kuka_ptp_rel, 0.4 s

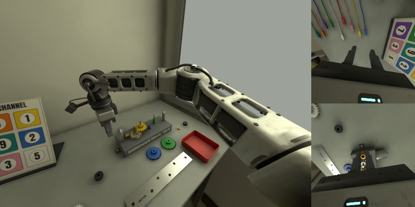R joints 102 10 -97 74 -77 89 -39, 488 -11 116, 0 -1 -100, 98 20 0, 14. L joints 141 71 -126 106 -72 98 110, 382 366 182, 0 1 -100, 98 -21 0, 40. Torso joints 311. Base. Camera 122 -40 413, 79 -39 -47, -44 -90 0

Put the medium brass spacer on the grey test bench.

R: PTP_REL {A1 -7.29, A2 -5.38, A3 -3.71, A4 -2.52, A5 -4.92, A6 -6.89, A7 2.77}
R: GRIP(0.3)
